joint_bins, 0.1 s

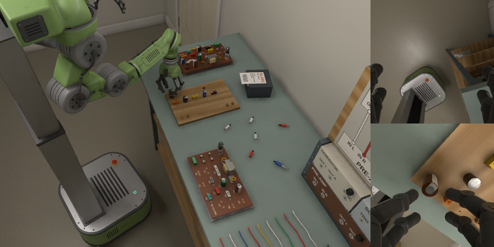R joints -12 -34 94 37 44 -129 119, 423 -132 76, -10 -6 -99, 49 -87 0, 35, tips 18 -25 146, 18 25 146, -18 26 146, -18 -25 146. L joints 35 -11 95 26 125 142 -126, 440 448 190, 0 0 -100, 80 -60 0, 126, tips 18 74 147, 18 -74 147, -18 -74 147, -18 74 147. Torso joints 794. Base. Camera -131 -1035 1124, 37 52 -77, 81 -58 -1

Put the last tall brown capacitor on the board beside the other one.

128 127 128 128 128 128 128 70 128 128 128 128 128 128 128 128 128 128 128 128 128 128 128 128 128 128 128 255 128 128 128 128 128 128 128 128 128 128 128 128 128 128 128 128
